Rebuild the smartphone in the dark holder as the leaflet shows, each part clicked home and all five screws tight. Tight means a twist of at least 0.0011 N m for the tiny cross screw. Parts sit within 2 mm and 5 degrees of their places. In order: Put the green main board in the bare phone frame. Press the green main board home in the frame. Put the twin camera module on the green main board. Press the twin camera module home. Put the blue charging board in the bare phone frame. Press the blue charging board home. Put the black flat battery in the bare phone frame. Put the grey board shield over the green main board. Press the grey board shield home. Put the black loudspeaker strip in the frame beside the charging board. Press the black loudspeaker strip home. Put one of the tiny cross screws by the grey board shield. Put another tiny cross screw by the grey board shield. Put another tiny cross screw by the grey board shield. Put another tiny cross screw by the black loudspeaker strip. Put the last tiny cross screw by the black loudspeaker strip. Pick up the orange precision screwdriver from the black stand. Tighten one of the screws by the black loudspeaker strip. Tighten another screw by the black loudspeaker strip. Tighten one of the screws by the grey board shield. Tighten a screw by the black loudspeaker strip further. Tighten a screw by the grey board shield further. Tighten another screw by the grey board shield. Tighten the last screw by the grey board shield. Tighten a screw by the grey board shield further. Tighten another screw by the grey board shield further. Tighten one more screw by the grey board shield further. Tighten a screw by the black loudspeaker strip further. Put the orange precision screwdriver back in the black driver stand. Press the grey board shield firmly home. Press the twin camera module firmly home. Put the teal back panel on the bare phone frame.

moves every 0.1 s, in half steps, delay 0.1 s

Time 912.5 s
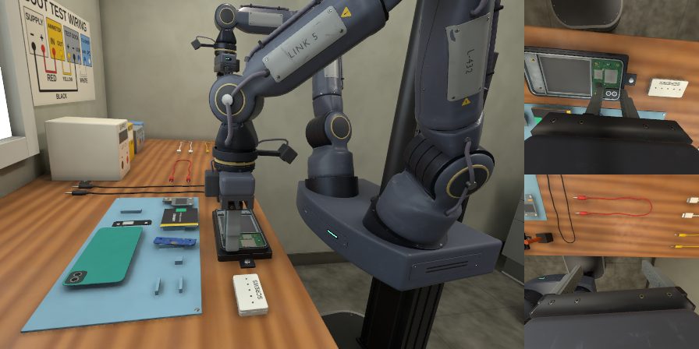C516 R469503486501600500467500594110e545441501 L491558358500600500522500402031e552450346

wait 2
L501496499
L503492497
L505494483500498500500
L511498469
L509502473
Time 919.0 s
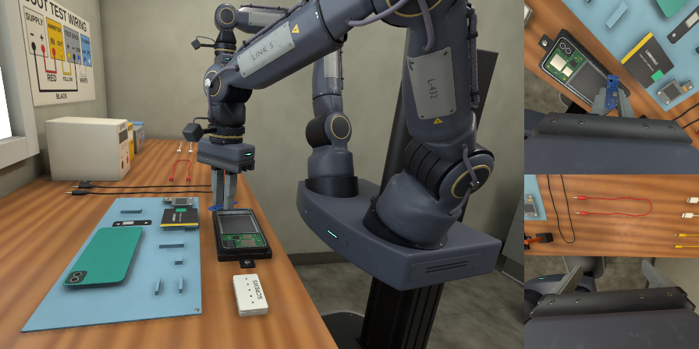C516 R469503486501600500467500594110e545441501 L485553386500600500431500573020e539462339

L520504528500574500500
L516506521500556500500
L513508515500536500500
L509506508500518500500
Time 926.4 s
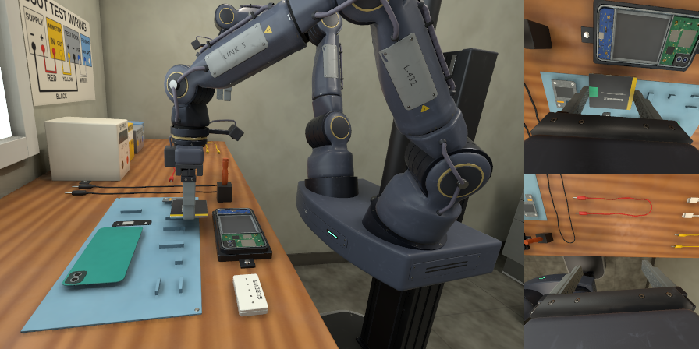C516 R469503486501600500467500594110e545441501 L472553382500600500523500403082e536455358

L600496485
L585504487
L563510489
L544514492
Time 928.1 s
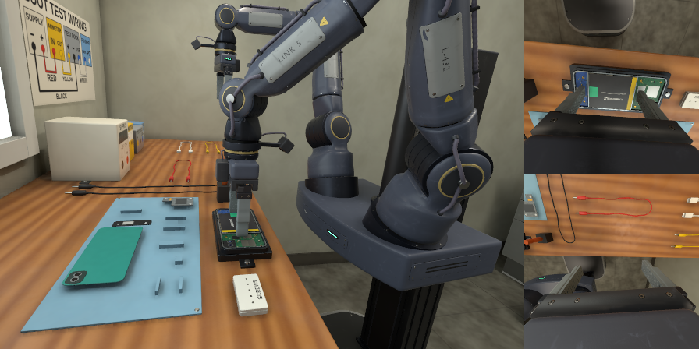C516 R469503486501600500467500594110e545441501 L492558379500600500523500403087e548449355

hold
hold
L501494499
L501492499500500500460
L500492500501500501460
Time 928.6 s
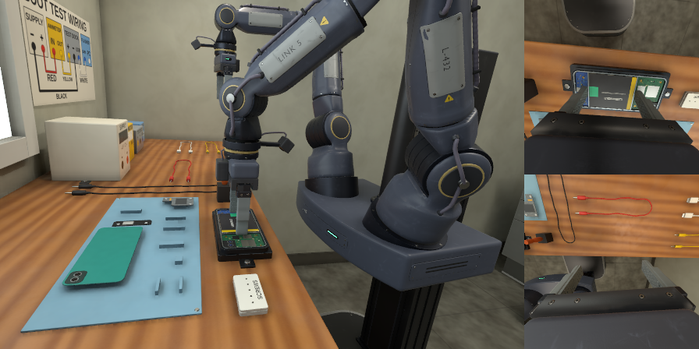C516 R469503486501600500467500594110e545441501 L492557378500600500523500403073e548449355

L501496501500500500469
hold
hold
hold
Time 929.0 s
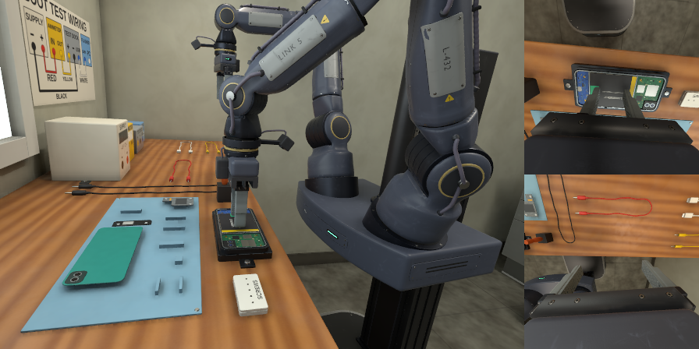C516 R469503486501600500467500594110e545441501 L492557379500600500523500403042e548448355

hold
L501502499
L503504500
L504508499
L503508500
hold
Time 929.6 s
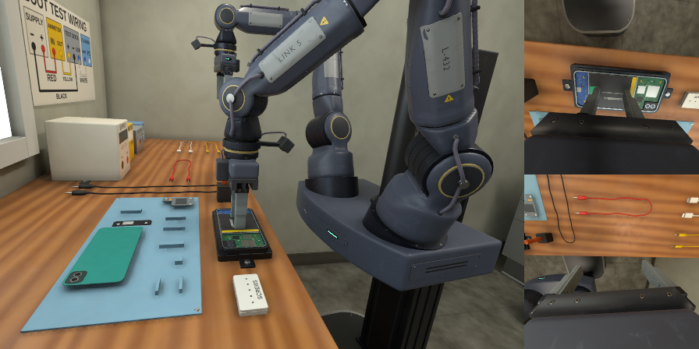C516 R469503486501600500467500594110e545441501 L492558379500600500523500403042e548449355

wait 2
L492494506
L479484516500500500517
L461478529
L447478541
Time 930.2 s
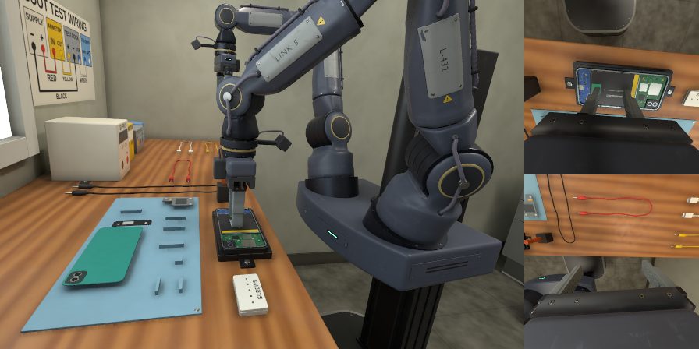C516 R469503486501600500467500594110e545441501 L489556381500600500523500403042e545449357

L429482554
L418484559
L415490562
L415494562
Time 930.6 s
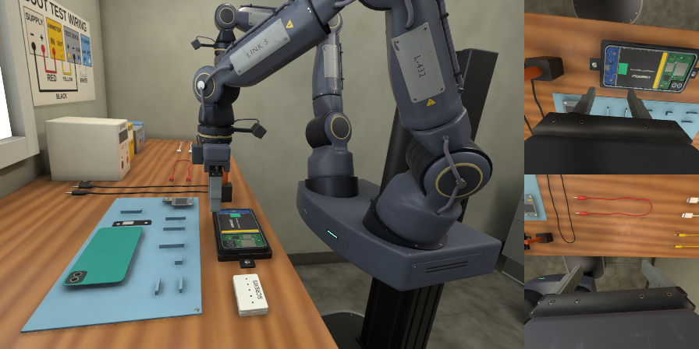C516 R469503486501600500467500594110e545441501 L474552392501600500523500403059e534455364

L425498555
L434500548
L451504536
L466508523
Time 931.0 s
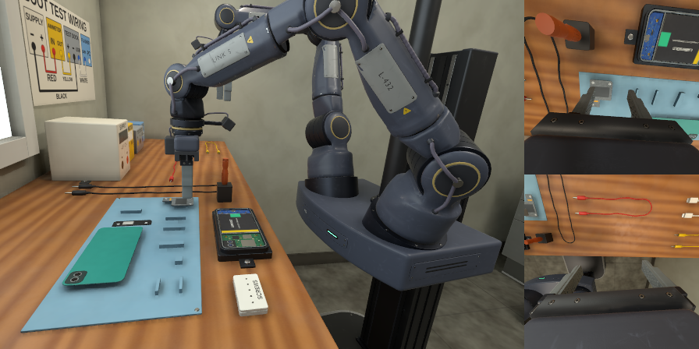C516 R469503486501600500467500594110e545441501 L459553403501600500523500403059e524464373

L483506512
hold
hold
hold
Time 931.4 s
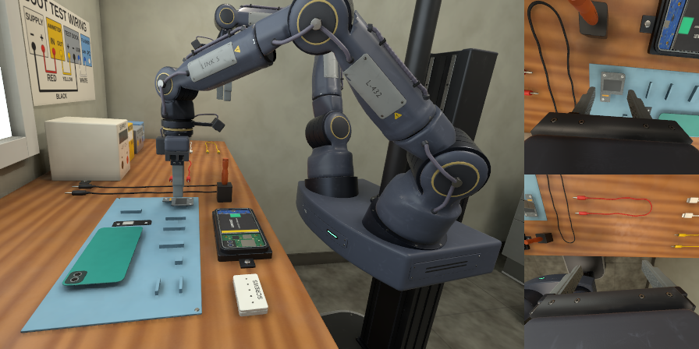C516 R469503486501600500467500594110e545441501 L456554405501600500523500403059e522466374

hold
hold
L503498497
hold
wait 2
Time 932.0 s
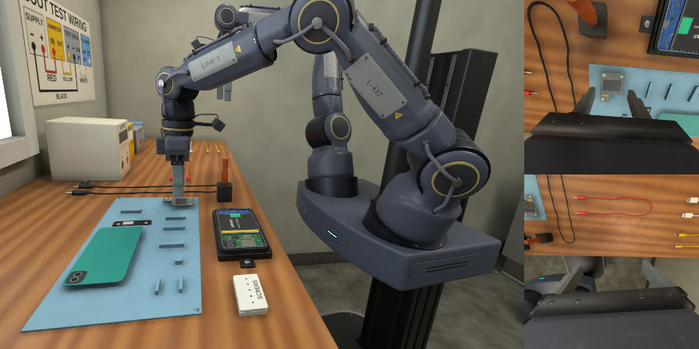C516 R469503486501600500467500594110e545441501 L456554405500600500523500403059e522465374

L504516499
L506534500
L504534499
L504522499
L503510497
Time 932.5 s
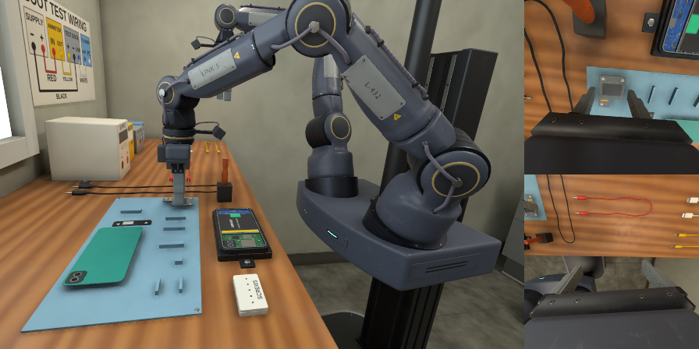C516 R469503486501600500467500594110e545441501 L456559405500600500523500403059e520467374

hold
hold
L503498500500500500486
hold
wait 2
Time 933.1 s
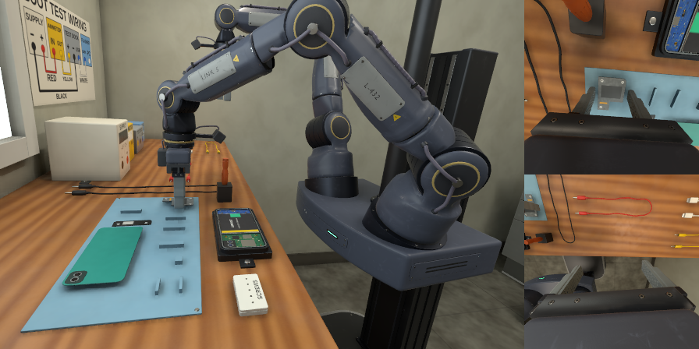C516 R469503486501600500467500594110e545441501 L457560405500600500523500403059e520467375

L501498499
hold
hold
L503498500501500501496
hold
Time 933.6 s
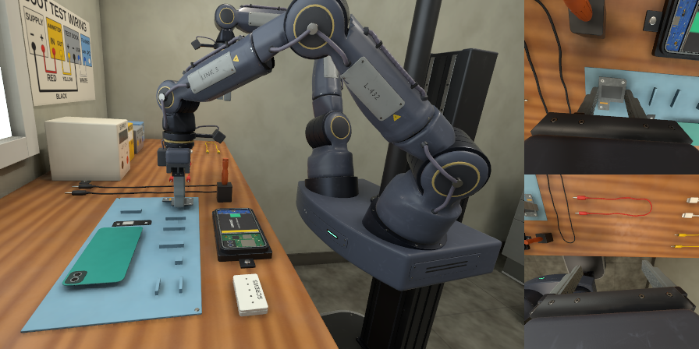C516 R469503486501600500467500594110e545441501 L457560405500600500523500403048e520467374

L501498499
hold
L501498499
L503490500
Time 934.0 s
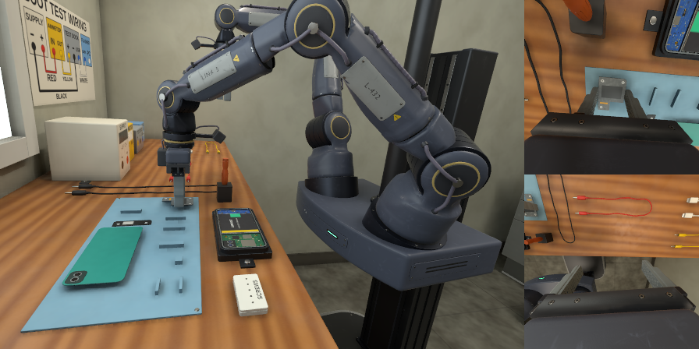C516 R469503486501600500467500594110e545441501 L456560405500600500523500403048e520467374

L506478497
L521470481
L537468461
L556472442
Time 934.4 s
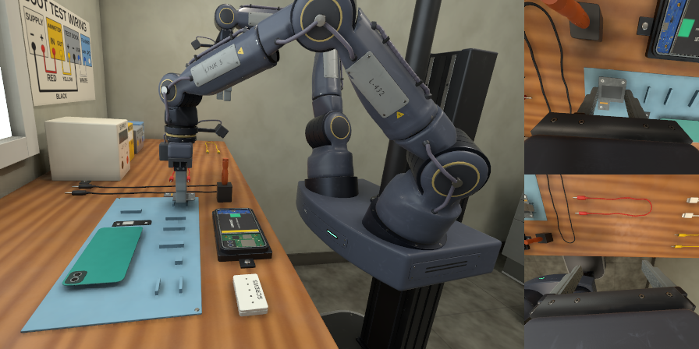C516 R469503486501600500467500594110e545441501 L460555401500600500523500403048e525463371

L565480432
L572488428e556462445
L574492427499500499500e557466447
L574494427
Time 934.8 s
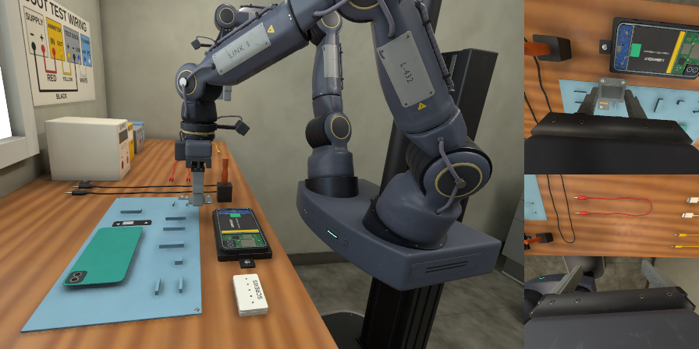C516 R469503486501600500467500594110e545441501 L474552387500600500523500403048e536454360

L572496425
L572500425
L571502427
L565504435
